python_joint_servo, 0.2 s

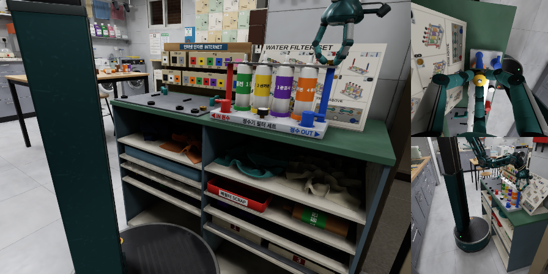R joints 19 24 83 18 -71 153, 556 -132 973, -1 0 -100, -99 -13 1, 25, tips 0 -21 151, 18 10 151, -18 10 151. Torso joints 825. Base. Camera -57 -603 983, 39 85 -35, 91 -41 2
arm.servo_j([0.334, 0.420, 1.445, 0.307, -1.243, 2.668])
arm.gripper.move(0.025)
arm.move_thumb(0.000, -0.021, 0.151)
arm.move_index(0.018, 0.010, 0.151)
arm.move_middle(-0.018, 0.010, 0.151)
torso.move(0.825)
base.move(0.000, 0.000, 0.000)

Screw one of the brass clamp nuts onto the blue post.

arm.servo_j([0.394, 0.502, 1.304, 0.596, -1.448, 2.118])
arm.gripper.move(0.028)
arm.move_thumb(0.000, -0.023, 0.151)
arm.move_index(0.019, 0.011, 0.151)
arm.move_middle(-0.019, 0.011, 0.151)
